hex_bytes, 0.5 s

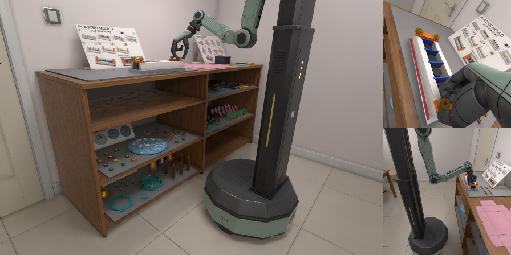R -72 66 1501, 0 100 0, -100 0 3, 23, tips 20 35 149, 31 77 150, 9 77 150, -14 49 80. Base. Camera 1045, 1 35 94, 100 -2 0

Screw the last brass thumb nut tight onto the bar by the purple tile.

8077FF8028007FE894FEE8118D57C37F27937DF7F27897DA8008027DC800800800
